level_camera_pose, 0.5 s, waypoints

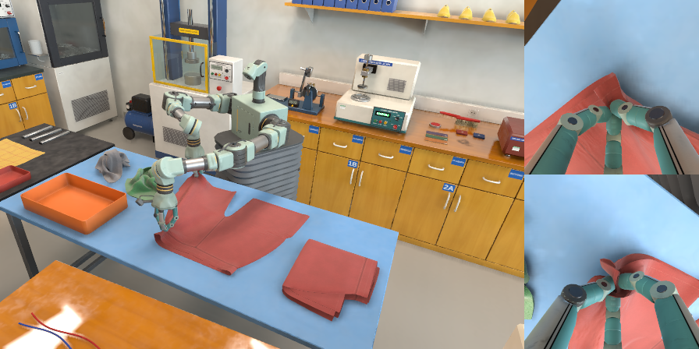R -266 862 1493, 4 100 -2, 90 -5 -44, 4, tips 0 -1 147, 10 10 146, -12 9 145. L -327 877 1093, -5 98 -19, -82 7 57, 1, tips 0 7 145, -2 -8 145, -10 -2 143. Base. Camera 940, 3 50 87, 100 -5 0
R433715623504600498590495456004t500500500i500500500m500500500 L418719523495598481418507557001t500500500i500500500m500500500 B500500500

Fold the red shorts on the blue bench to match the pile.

R436710622508600496590491456041t500532473i464474464m533479470 L420715522495598480418507556041t500470477i470526462m532515471
